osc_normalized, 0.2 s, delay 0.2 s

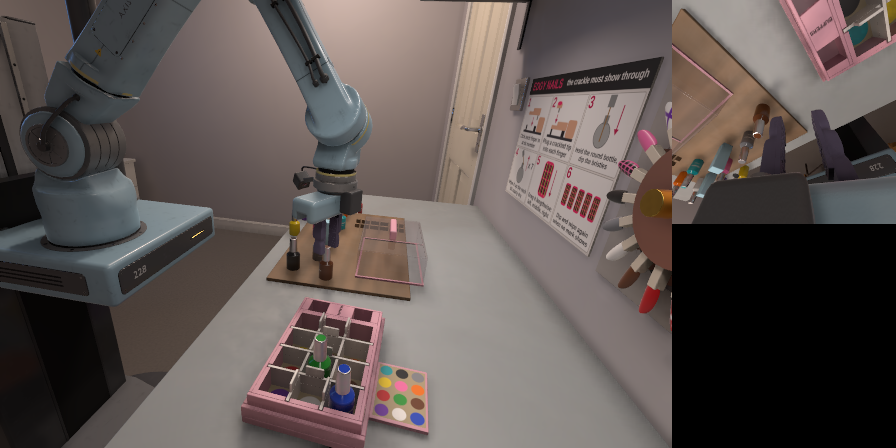R 521 -1 120, -1 -1 -100, -44 -90 1, 27. Base. Camera 604 -494 342, -14 92 -36, 98 18 6

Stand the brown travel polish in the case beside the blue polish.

[-0.024, 0.150, -0.045, -0.002, -0.001, -0.029, 0.26, 0.000, 0.000, 0.000]
